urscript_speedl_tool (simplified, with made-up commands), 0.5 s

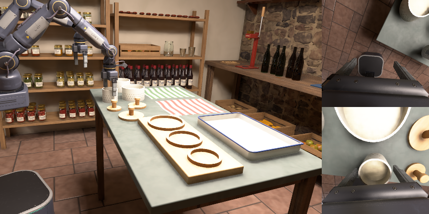R -266 361 1365, 0 100 0, 57 0 -82, 104. L -488 251 1581, 0 100 0, 68 0 -73, 110. Base. Camera 417, 1 31 95, 100 -5 0

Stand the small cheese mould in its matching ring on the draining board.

right: speedl(in_tool([-0.001, -0.001, 0.000, 0.00, 0.01, 0.00]), a=5)
right: rq_move(100)
left: speedl(in_tool([0.000, 0.000, 0.000, 0.00, 0.00, 0.00]), a=5)
left: rq_move(0)
set_base([0.000, 0.000, 0.000])
